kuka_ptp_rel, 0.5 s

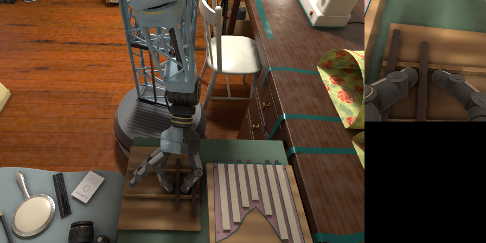R joints -24 80 12 112 21 -60 74, 616 319 40, 70 15 -70, 28 -96 8, 20, tips 0 -23 176, 30 124 157, 0 20 178, -30 124 157. Torso joints 772. Camera 852 397 706, -56 -16 -81, -30 95 2

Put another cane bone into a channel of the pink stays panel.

PTP_REL {A1 -0.07, A2 0.69, A3 0.03, A4 -0.63, A5 -0.02, A6 -0.06, A7 -0.06}
GRIP(18.5)
SET_thumb({thumb_x 0.0, thumb_y 1.4, thumb_z -0.1})
SET_middle({middle_x 0.0, middle_y -2.0, middle_z 0.0})
